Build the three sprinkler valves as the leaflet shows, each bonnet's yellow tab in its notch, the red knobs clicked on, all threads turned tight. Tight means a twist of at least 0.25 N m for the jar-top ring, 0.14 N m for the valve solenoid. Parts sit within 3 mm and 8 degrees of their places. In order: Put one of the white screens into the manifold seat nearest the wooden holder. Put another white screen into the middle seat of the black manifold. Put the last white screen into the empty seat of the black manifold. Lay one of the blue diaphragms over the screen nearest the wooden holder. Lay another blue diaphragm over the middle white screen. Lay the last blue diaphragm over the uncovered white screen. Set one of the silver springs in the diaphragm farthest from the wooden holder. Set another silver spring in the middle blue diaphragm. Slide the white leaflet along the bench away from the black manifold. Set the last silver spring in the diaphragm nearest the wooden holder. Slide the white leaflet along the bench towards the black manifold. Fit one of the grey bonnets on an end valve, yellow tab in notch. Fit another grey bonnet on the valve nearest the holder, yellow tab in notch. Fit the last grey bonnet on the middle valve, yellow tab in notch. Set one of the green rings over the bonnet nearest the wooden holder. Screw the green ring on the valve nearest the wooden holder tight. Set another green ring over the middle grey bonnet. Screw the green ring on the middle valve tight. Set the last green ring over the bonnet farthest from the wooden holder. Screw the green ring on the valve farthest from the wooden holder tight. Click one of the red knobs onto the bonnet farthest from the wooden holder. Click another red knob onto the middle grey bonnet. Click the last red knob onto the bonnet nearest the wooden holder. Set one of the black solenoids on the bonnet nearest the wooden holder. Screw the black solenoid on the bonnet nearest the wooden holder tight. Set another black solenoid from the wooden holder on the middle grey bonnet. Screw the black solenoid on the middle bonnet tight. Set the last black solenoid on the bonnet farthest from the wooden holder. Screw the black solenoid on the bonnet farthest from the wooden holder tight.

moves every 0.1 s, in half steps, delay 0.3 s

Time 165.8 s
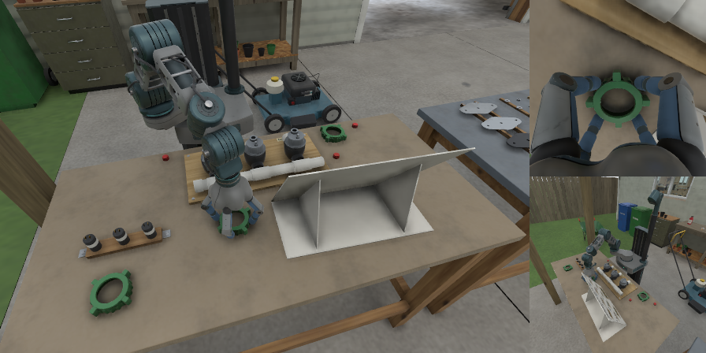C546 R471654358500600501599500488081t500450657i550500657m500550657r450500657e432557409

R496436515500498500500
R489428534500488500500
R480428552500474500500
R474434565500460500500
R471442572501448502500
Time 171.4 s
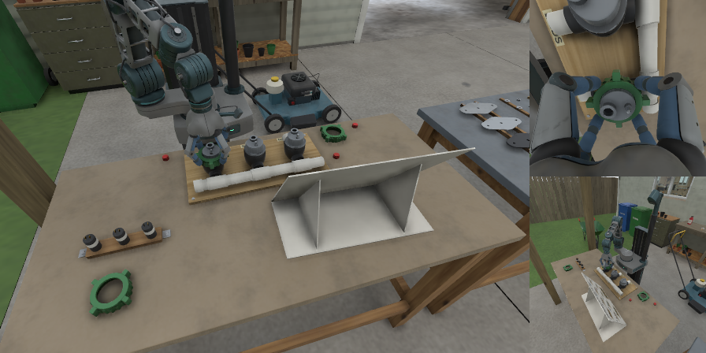C546 R451636408501600500427501431081t500450657i550500657m500550657r450500657e405538453

R507502500499540498500i483497496r516497497
R507502500499514498500i483497496r516497497
Ri483497496r516497497
Ri483497496r516497497
Rt500507499i487498497m501487498r512498498
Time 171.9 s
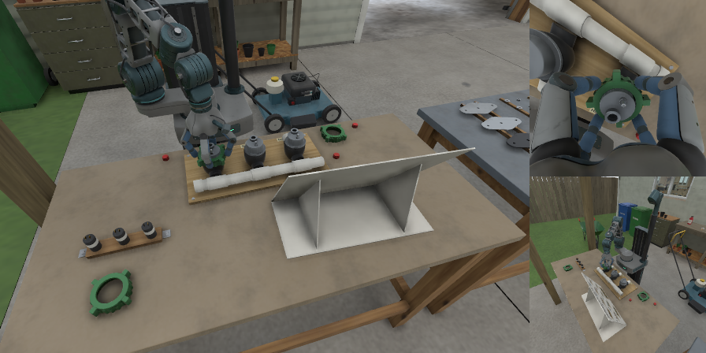C546 R451636408501600500400501499081t500450657i551500657m500550657r450500657e405539454

R506500501497498499500t500502500i496499500m500496500r504499500
R506498501497494499500t500499500i501500500m500501500r499500500
R506488501499478498500t500497500i503500500m500503500r497500500
R506478501499458498500t500495500i504500500m500504500r495500500
R503478501500434500500
R500484500501412502500i503500500
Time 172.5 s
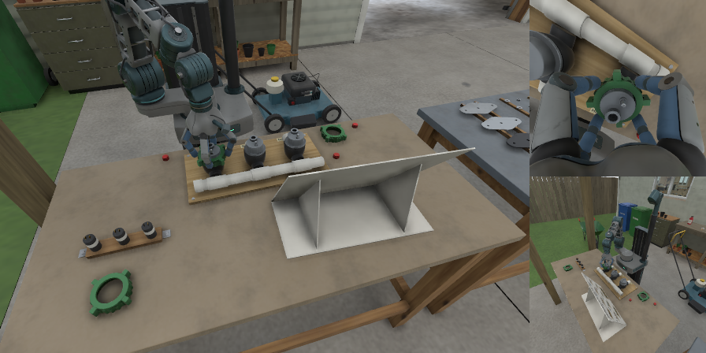C546 R451636408501600499400501498083t500450657i552500658m500552658r450500657e405538454

R500492500501398502500r498500500
R500498500500392500500t500499501m500501500
R500500500498392501500r499500501
R500500500498390501500
R500500500500390500500
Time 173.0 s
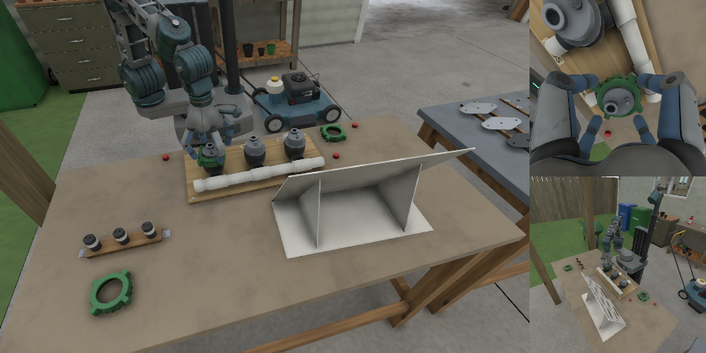C546 R452632409501600500423501436092t500445657i556500658m500556657r445500657e403537453

R500500500501390502500
R500500500498390501500
R500500500498390501500
R500500500500390500500
R500500500501390502500
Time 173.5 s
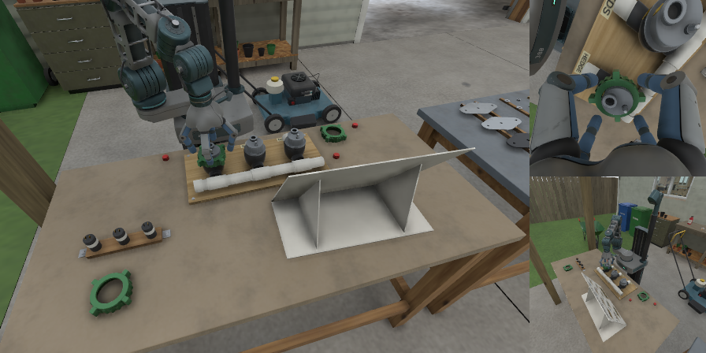C546 R452632409501600501515501401093t500444658i556500658m500556657r444500658e403536452

R500500500500390500500
R500500500500390500500
R500500500498390501500
R500500500498390501500
R500500500500390500500
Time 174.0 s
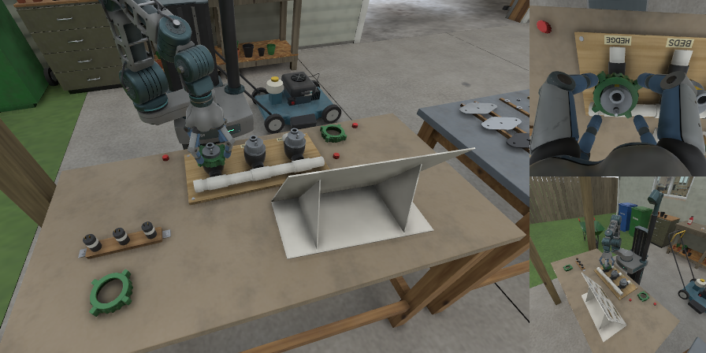C546 R452632408500600501593500463093t500444658i556500658m500556657r444500658e402536450

R500500500500390500500
R500500500498390501500
R500500500498392501500
R500502500500396500500
R500508500500402500500
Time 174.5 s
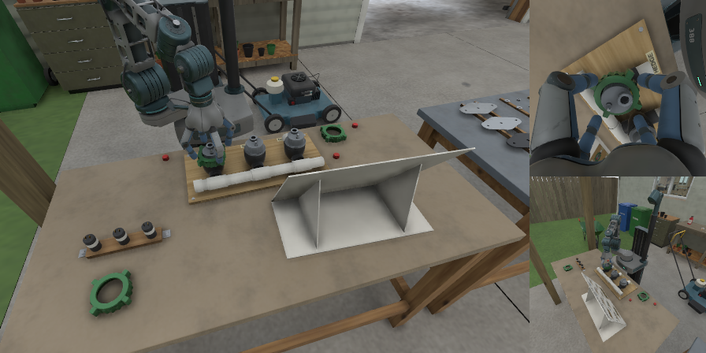C546 R452632408500600501579500561093t500444658i556500658m500556657r444500658e402535450

R500520500500422500500
R500528500498444501500
R500520500498470501500
hold
hold
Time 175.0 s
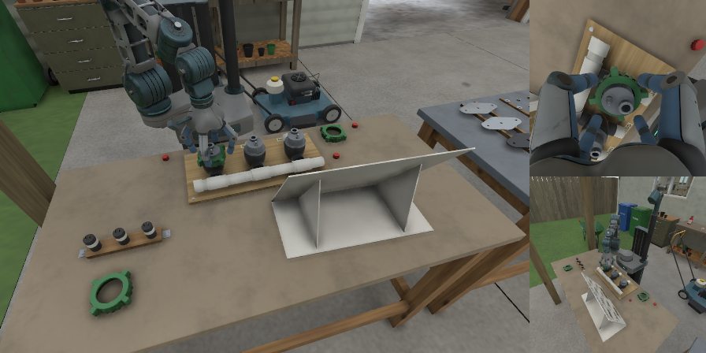C546 R452634408500600500500500600093t500444658i556500658m500556657r444500658e403535449

hold
Rt500506500i494500500m500494500r506500500
R500500500500502500500t500502500i497500500m500497500r503500500
R500500500500506500500t500506499i490500499m500490499r509500499
R500500500500512500500t500509498i484500497m500485497r515500497
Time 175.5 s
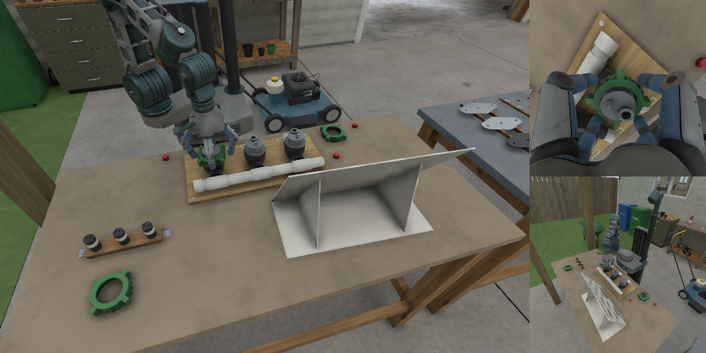C546 R452636408499600499487500599093t500444658i556500658m500556657r444500658e404535448

R501500502500532500500t500512497i480500496m500482496r518500496
R503500501500556500500
R501500502500584500500t500510498m500484497r514500497
R501500502500604500500i481500496r513500497
R501500502500614500500
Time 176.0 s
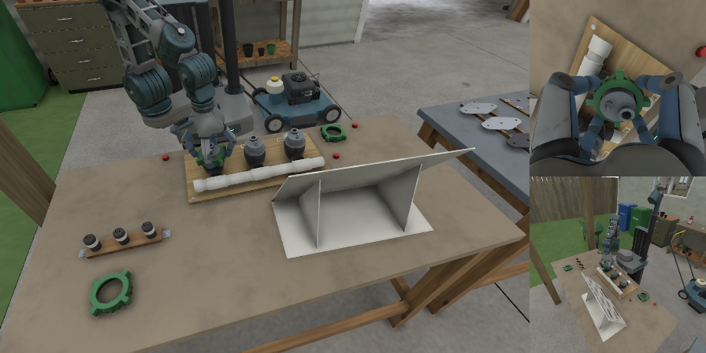C546 R452637408499600499505501600081t500449657i553500657m500550657r452500657e404535448

R502500503500616500500
R502500503500616500500
R502500503500614500500
R503500505500614500500
R503500505500614500500
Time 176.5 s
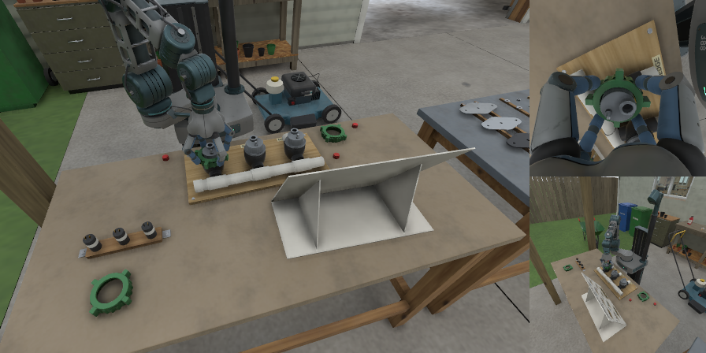C546 R452637408499600500586501550081t500449657i552500657m500549657r452500657e404535447

R503500505500614500500
R503500505500614500500
R506500506499614498500
R506500506499616498500
R506500506502616499500
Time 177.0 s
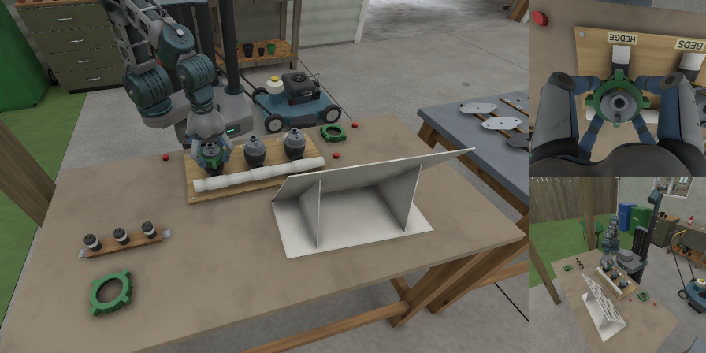C546 R451637408499600500585501448081t500449657i551500657m500549657r451500657e404535447

R508500504502614499500i483499497r516499497e503504505
R508500504500614500500
R508498504499614498500
R508500502501614497500
R508500502499614498500
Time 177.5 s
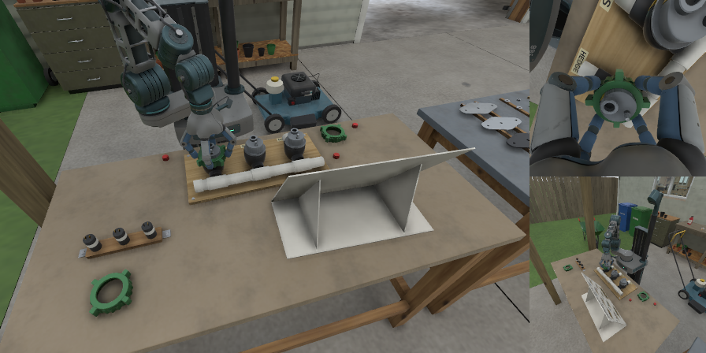C546 R451637408500600500494500400081t500450657i551500657m500550657r451500657e404535448

R508500502500614500500
R508500502502610499500
R507500500499594498500
R507500500499572498500
R507498500499540498500
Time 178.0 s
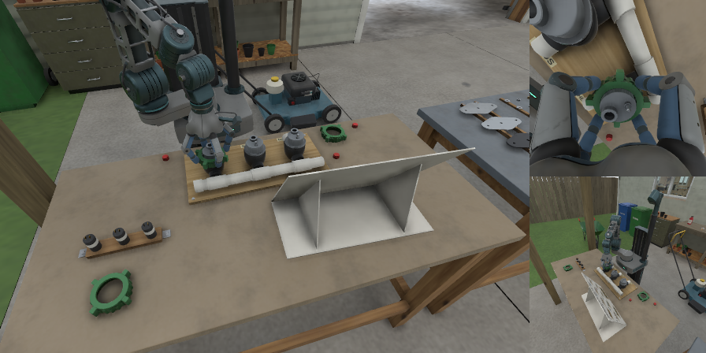C546 R451637408499600500410499457081t500450656i551500657m500550657r451500657e404536449

hold
hold
hold
Rt500504500i491500499m500491499r507500499
R506496498500494500500t500501500i500500499m500501500r499500500
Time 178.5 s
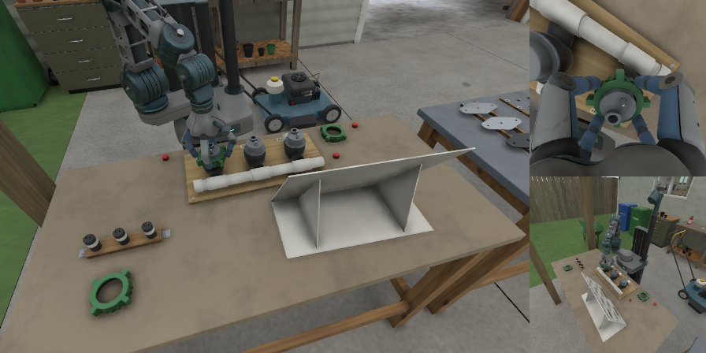C546 R451637409500600500400500500081t500450656i552500657m500550657r452500657e404536449

R506486498500478500500t500498500i502500500m500502500r498500500
R506476498501458497500t500496500i504500500m500504500r496500500
R503476501501432497500t500495500r496500500
R500484500500410500500i502500500m500503500r496500500
R500492500500398500500i501500500r496500500
R500498500500394500500
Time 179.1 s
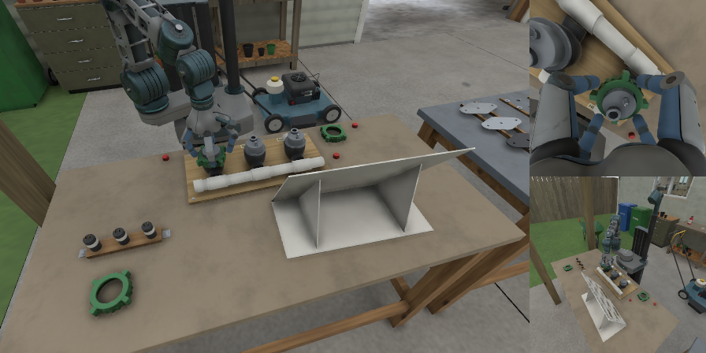C546 R452634408501600500403501478088t500447657i555500657m500554657r449500657e403536450

R500500500500390500500t500499501
R500500500498390501500
R500500500498390501500
R500500500500390500500
R499500498501390502500
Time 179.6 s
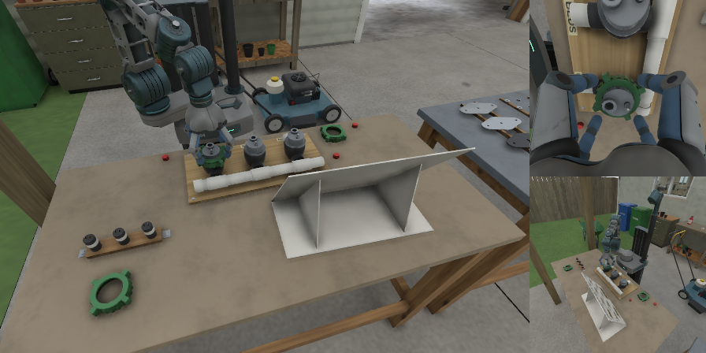C546 R452632408501600500464501407093t500444657i556500657m500556657r444500657e402535450

R500500500501390502500
R500500500500390500500
R500500500500390500500
R500500500500390500500
R502500499500390500500
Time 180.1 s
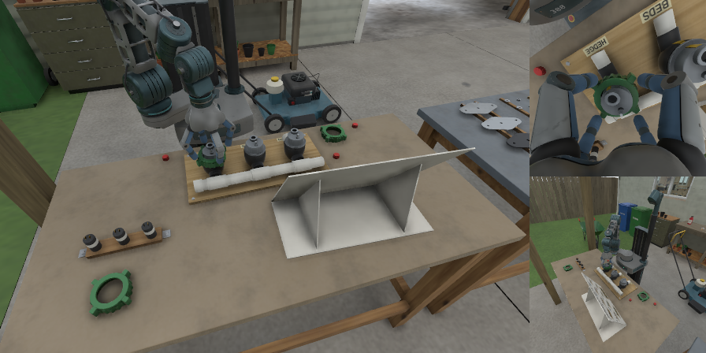C546 R452632408500600501562500421093t500444658i556500657m500556657r444500657e402535449

R500500500498390501500
R500500500498390501500
R501500502500390500500
R500500500500390500500
R500500500500390500500
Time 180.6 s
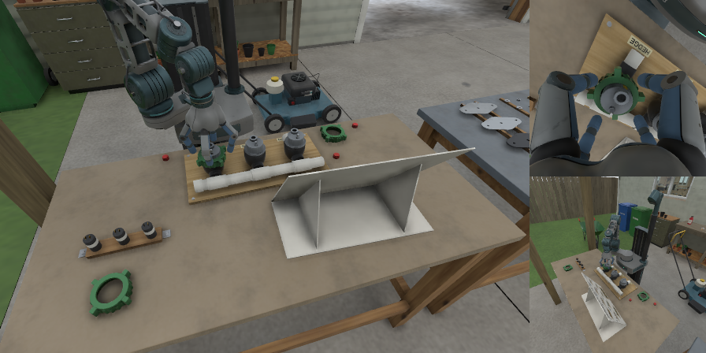C546 R452632408500600500599500513093t500444658i556500657m500556657r444500657e402535449

R500500500500390500500
R500502500500394500500
R500506500498404501500
R500518500498422501500
R500528500500444500500
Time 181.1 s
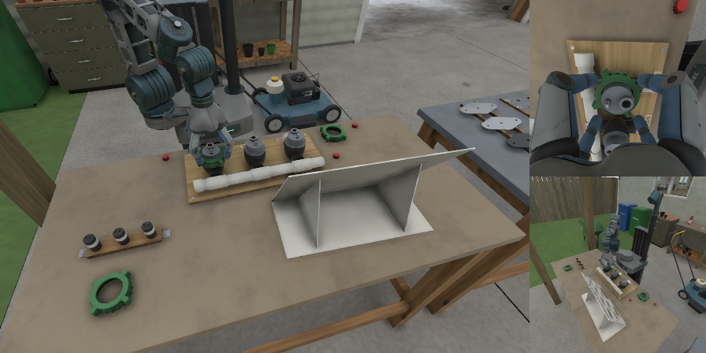C546 R452633408500600501539500592093t500444658i556500657m500556657r444500657e402535449

R500522500500470500500
hold
hold
hold
Rt500506500i494500500m500494500r506500500
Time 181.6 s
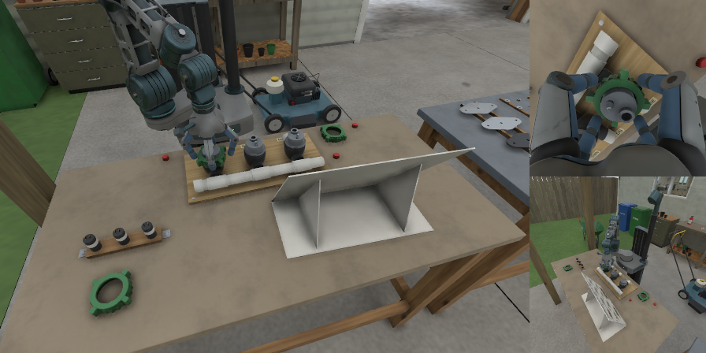C546 R452637408499600500487500599093t500444658i556500657m500556657r444500657e404535447

R500500500500502500500t500502500i497500500m500497500r503500500
R500500500500506500500t500505499i491500499m500491499r509500499
R500500500500512500500t500508498i484500498m500486498r514500498
R500500500500532500500t500511498i480500497m500482497r518500497
R501500502499556498500m500484497r514500498
R501500502499584498500m500485497
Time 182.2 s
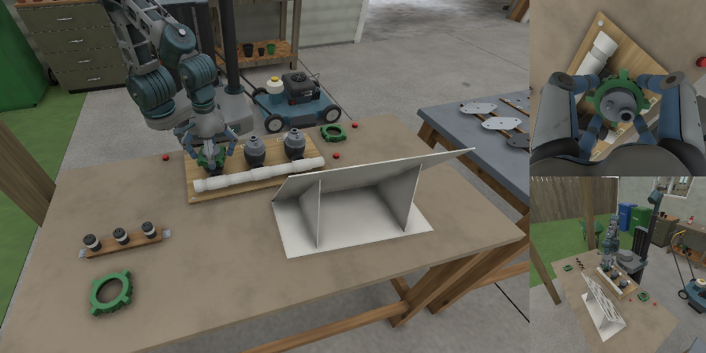C546 R452637408499600500489500599086t500447657i554500657m500552657r448500657e404535447

R501500502500604500500
R501500502500614500500
R501500502500616500500
R502500503500614500500
R502500503500614500500
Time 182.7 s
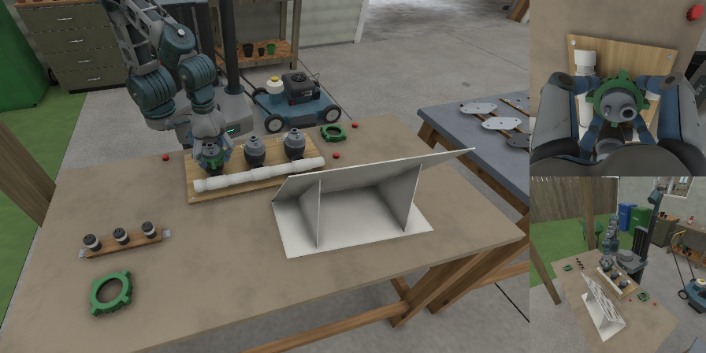C546 R452637408499600500548501588081t500449657i552500657m500549657r452500657e404535447

R503500505500614500500
R503500505502614499500
R503500505502614499500
R504500507500614500500
R506500506500614500500r515499497
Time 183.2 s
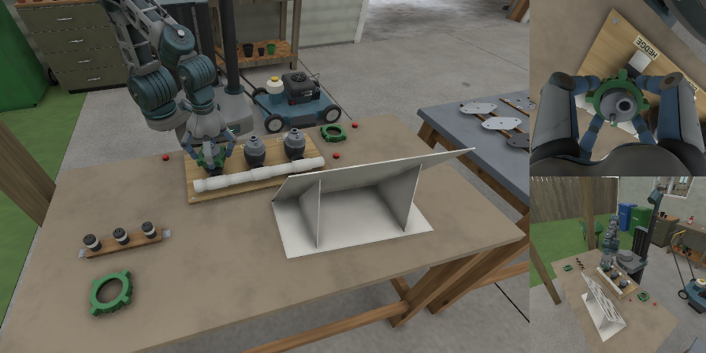C546 R452637408499600500600501499081t500449657i552500657m500549657r451500657e404535447

R506500506500614500500
R506500506502614499500
R506500506501614497500
R508500504499614498500
R508500504500614500500
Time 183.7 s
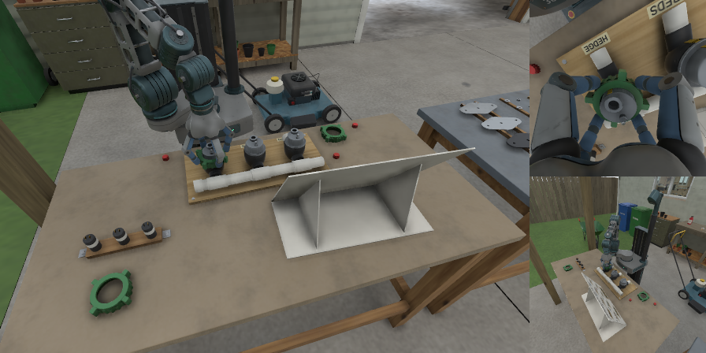C546 R451638408500600500546500411081t500449657i551500657m500549657r451500657e404535448

R508500502502614499500i484499497r516499496
R508500502499614498500
R508500502499614498500
R508500502499610498500
R507500500500594500500
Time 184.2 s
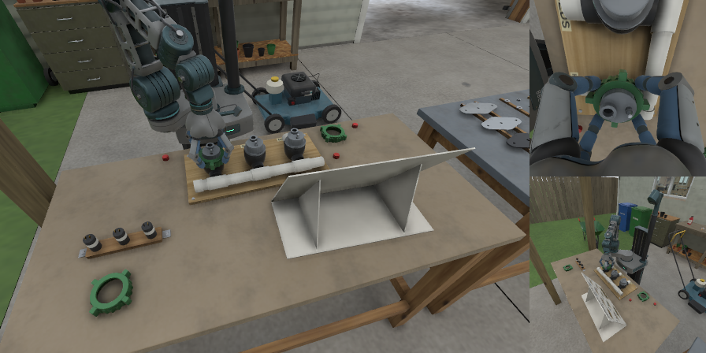C546 R451638408500600500444500417081t500450657i551500657m500550657r451500657e404535448

R507500500500570500500
R507500500499540498500
hold
hold
hold
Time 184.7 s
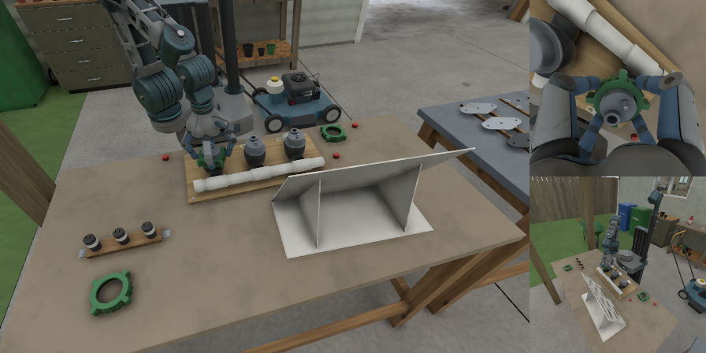C546 R451638409499600500400499494081t500450657i552500657m500550657r452500657e404536448

R506498498t500504500i491500499m500492499r507500499
R506494498502492499500t500499500i501500500m500499500r501500500
R506486498502476499500t500498500i502500500m500502500r498500500
R506476498499458498500t500496500i504500500m500504500r496500500e488496501
R503476501499432498500t500496500i504500500m500503500r496500500e487494499
R498484501500412500500t500497500i503500500e494498502
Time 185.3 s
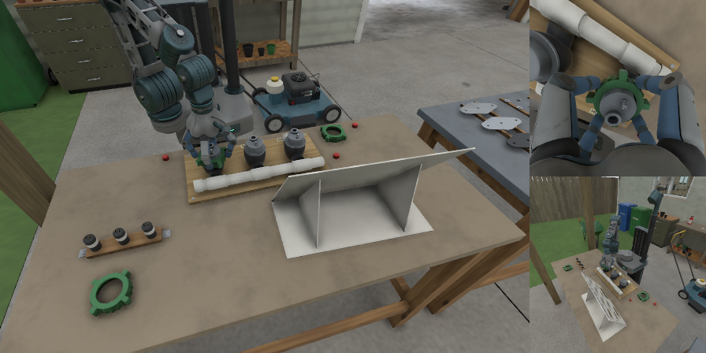C546 R451638409500600500400500499083t500449657i553500658m500551658r451500657e404536449

R500492500500398500500t500498500i501500500m500502500r496500500
R502498499500392500500
R498500501500390500500r497500500
R500500500500390500500
R502500499500390500500
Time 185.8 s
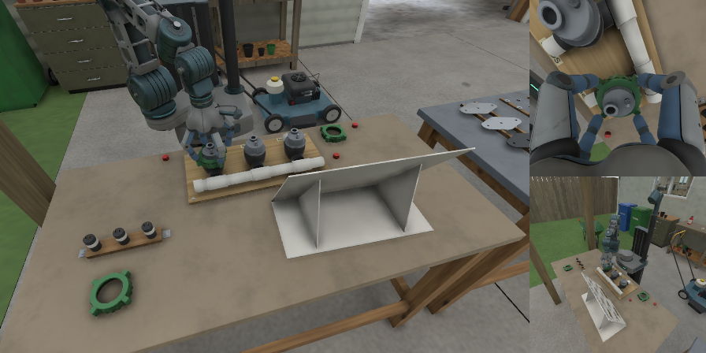C546 R452633408501600500423500437091t500445657i556500657m500555658r447500657e402535449

R500500500500390500500
R500500500500390500500
R500500500498392501500
R500500500498392501500
R500500500500390500500
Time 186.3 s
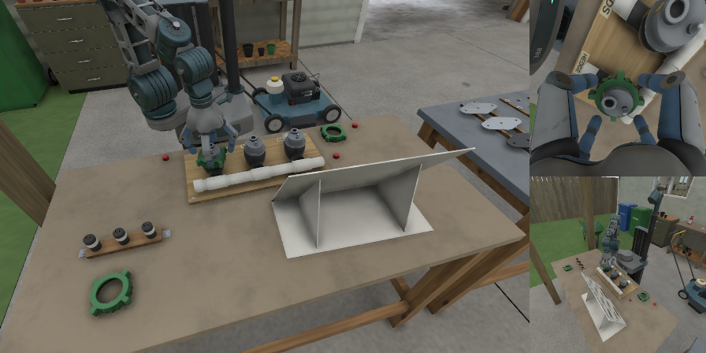C546 R452633409501600501515500401093t500444657i556500657m500556658r444500657e402535449

R500500500500390500500
R500500500500390500500
R500500500498390501500
R500500500498390501500
R500500500500390500500
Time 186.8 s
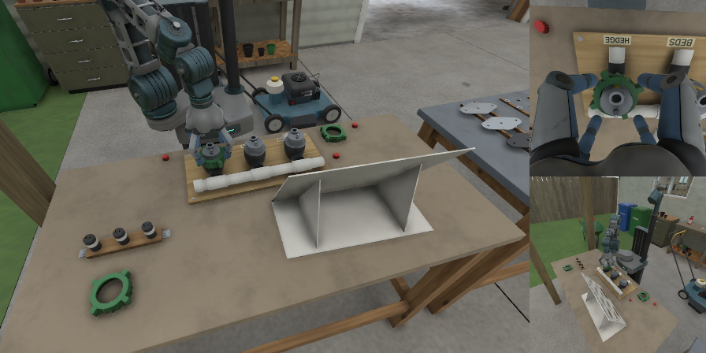C546 R452633408501600501592500462093t500444657i556500657m500556658r444500657e402535449

R500500500500390500500
R500500500498392501500
R500500500498392501500
R500502500500396500500
R500508500500404500500
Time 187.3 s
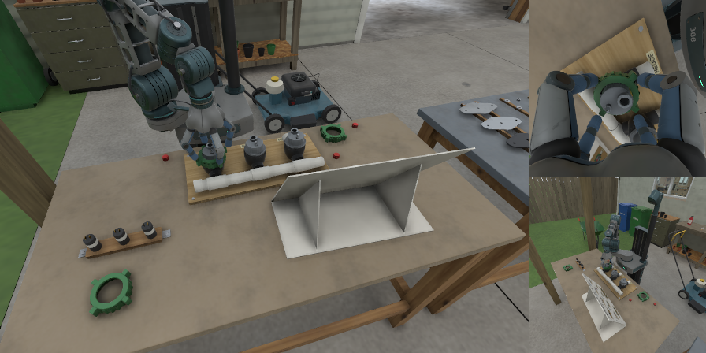C546 R452633408500600501580500560093t500444657i556500657m500556658r444500657e402535449

R500520500500422500500
R500528500500444500500
R500520500500470500500
hold
hold
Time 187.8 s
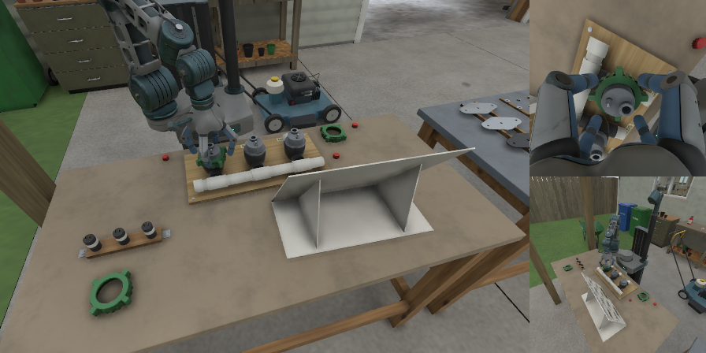C546 R452635409500600500502500600093t500444657i556500657m500556658r444500657e403535448

hold
Rt500506500i494500500m500494500r506500500
R500500500500502500500t500502500i497500500m500497500r503500500
R500500500500506500500t500505500i491500499m500491499r509500499
R500500500500510500500t500509499i484500498m500486498r514500498
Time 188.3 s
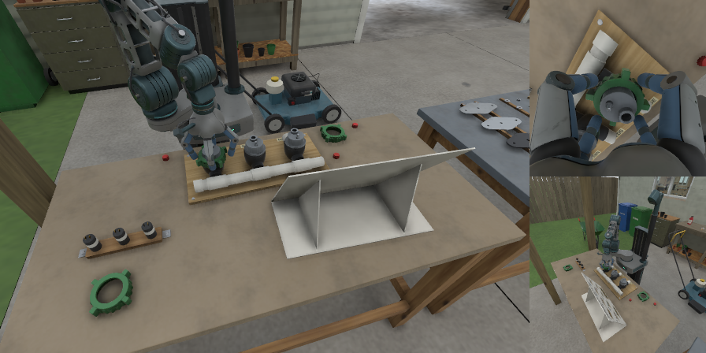C546 R452638409500600500488500599092t500444657i556500657m500556658r444500657e404535447

R500500500500530500500t500512498i480500496m500482496r518500497
R500500500500554500500m500485497r514500498
R501500502500578500500
R501500502500596500500
R501500502500606500500r513500497
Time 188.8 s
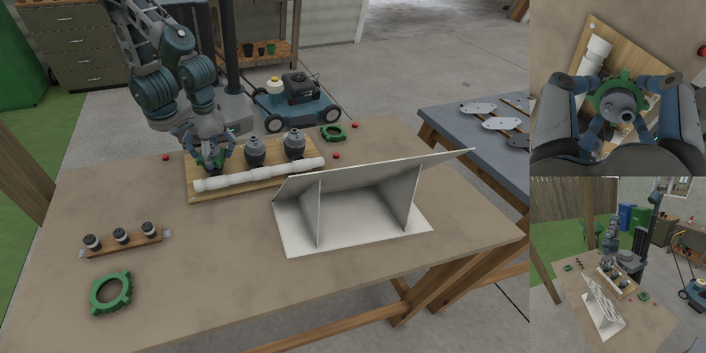C546 R452638408500600500506500600081t500449657i553500657m500549657r452500657e404535447

R501500502500608500500
R502500503501606502500
R501500504501606502500
R502500506500606500500
R502500506500606500500
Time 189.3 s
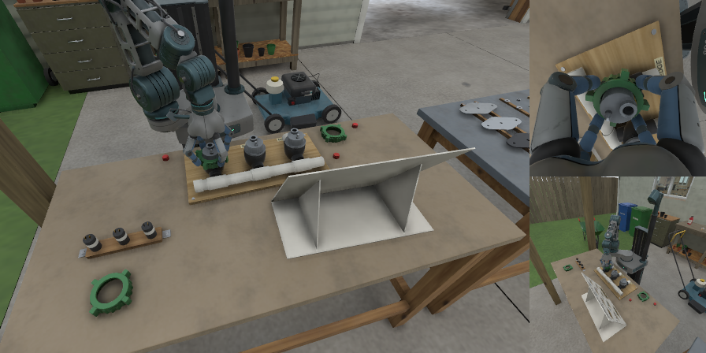C546 R452638408500600500583500555081t500448657i552500657m500549657r452500657e404535447

R503500505502606499500
R504500507502606499500e500498493
R504500507502606499500
R504500507502604499500
R506500506502604499500
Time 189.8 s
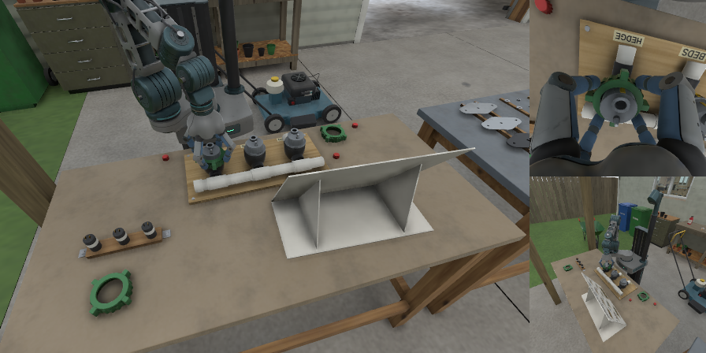C546 R451638408500600500591500459081t500448657i552500657m500549657r451500657e404536448

R506500506502606499500i484499498r515499497
R508500504502606499500
R508500504502606499500
R508500504499606498500
R509500503499604498500
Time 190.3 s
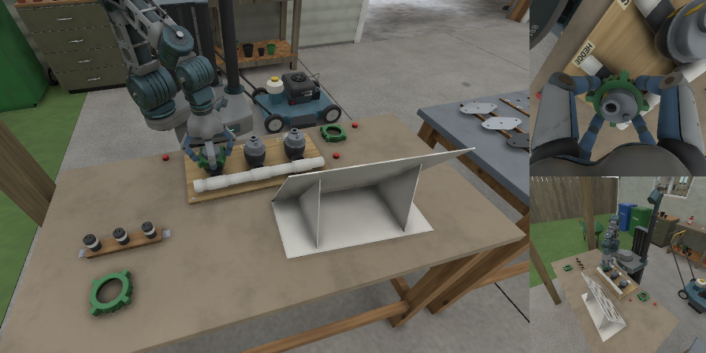C546 R451638408500600500515500401081t500449657i551500657m500549657r451500657e404535447

R508500502501594497500
R508500502501582497500
R508500502500562500500
R510500501500544500500
R509500499499532498500
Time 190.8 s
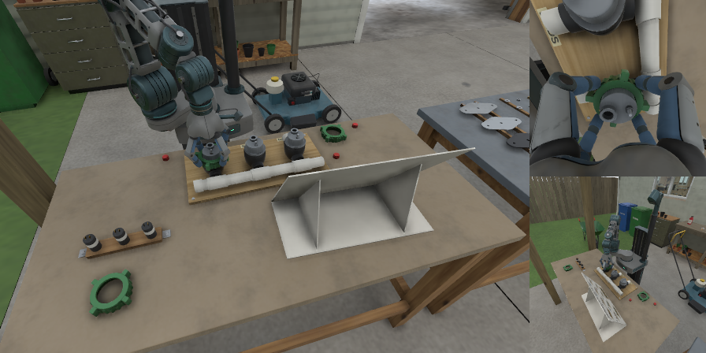C546 R451638408500600500428500430081t500449657i552500657m500550657r451500657e404535448

R507500500501524497500i483500497m500484497
R507500500501522497500
R507500500499522498500
R507500500499522498500
R509500499500522500500
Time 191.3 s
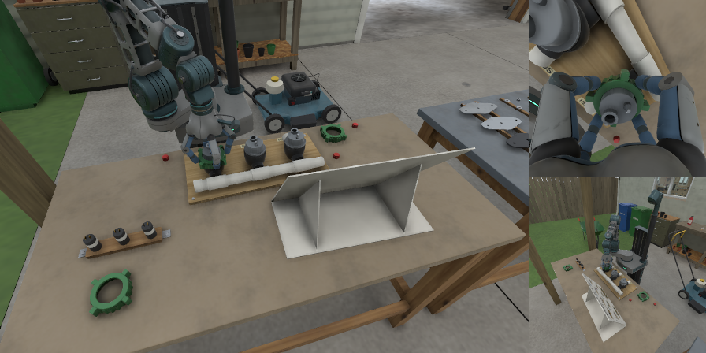C546 R451638409500600500408500461081t500450657i552500658m500550657r452500657e404535448

R507500500500522500500
R507500500499522498500
R507500500501524497500
R507500500501522497500
R507500500499522498500
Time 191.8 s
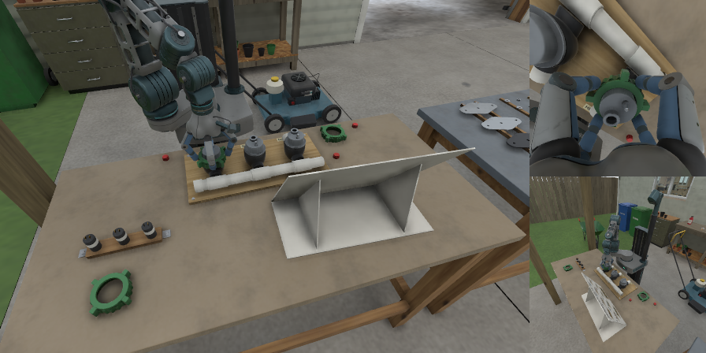C546 R451638409499600500402499483081t500450657i552500658m500550657r452500657e404535447

R506500498500522500500
R506500498500522500500
R506500498499522498500
R506498498499522498500
R506498498499524498500
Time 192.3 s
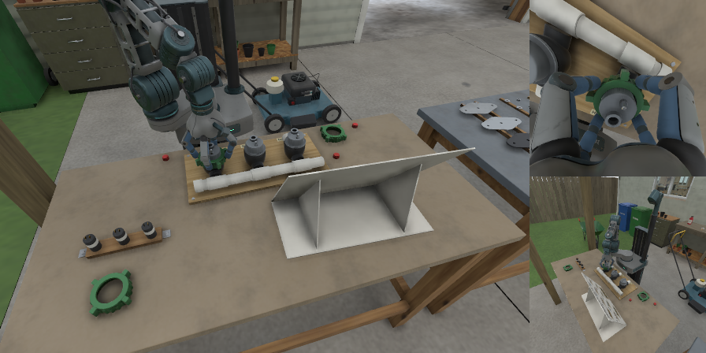C546 R451638409499600500400499505081t500450657i552500658m500550657r452500657e404535447

R506500498499524498500
R506500498499522498500
R506498498500522500500
R506498498500522500500
R506500498499514498500
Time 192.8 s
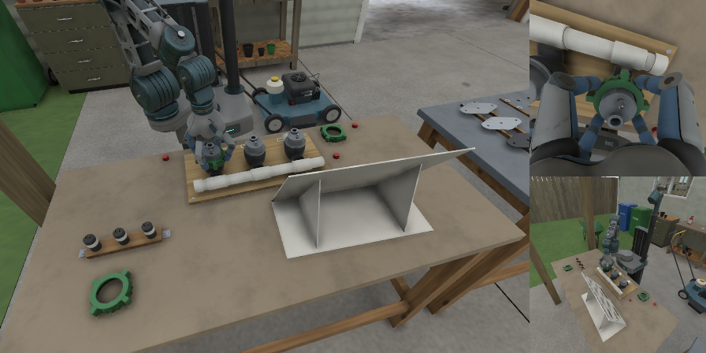C546 R451638409500600499404500528081t500449657i552500658m500550657r452500657e404535448

hold
hold
R506498498499496498500t500507499i487500498m499488498r511500498
R504494499499492498500t500502499i495500499m500496499r504500499
R504486499499476498500t500499500i501500500m500501500r499500500
R506476498500454500500t500497500i503500500m500503500r497500500
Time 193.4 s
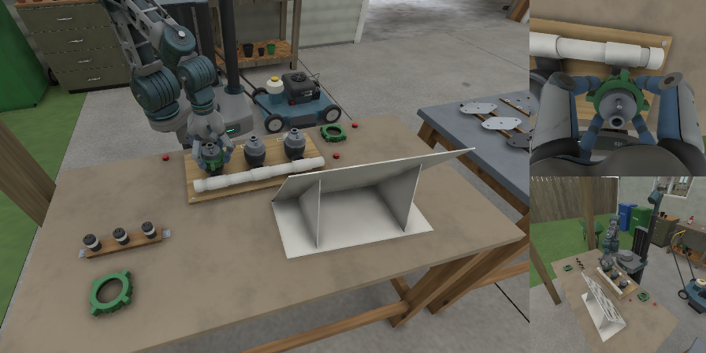C546 R451638409499600500408500540081t500450657i552500658m500550657r452500657e404535448

R504474499500426500500t500495500i504500500m500504500r495500500
R502484499500406500500t500496500
R499492498500392500500i502500500m500504500r495500500
R500498500500386500500t500499501r496500501
R500502500500390500500
